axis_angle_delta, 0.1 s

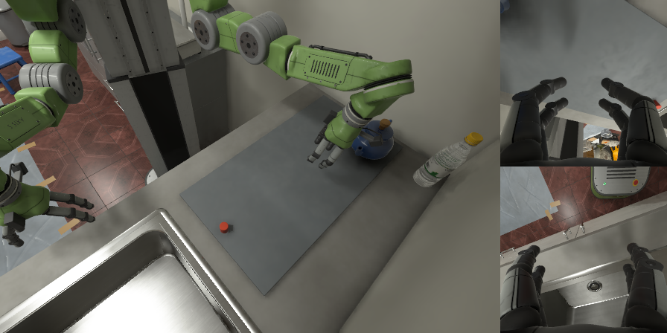R 431 -307 85, 0 0 -100, 0 100 0, 126, tips 18 -74 147, 18 74 147, -18 74 147, -18 -74 147. L 514 366 138, -16 -13 -98, 64 -77 -1, 51, tips 19 34 147, 18 -33 146, -18 -33 146, -18 34 146. Base. Camera 790 4 652, -49 27 -83, 40 91 5

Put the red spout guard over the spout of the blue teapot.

right position: 0.0 0.0 0.0; rotation: 0.54 -0.84 0.01 0.1
left position: 1.0 -6.1 -1.4; rotation: -0.66 0.75 0.00 4.6; gripper: 5.2; thumb: 0.0 0.0 0.0; index: 0.0 0.0 0.0; middle: 0.0 0.0 0.0; ring: 0.0 0.0 0.0
base: 0.0 0.0 0.0
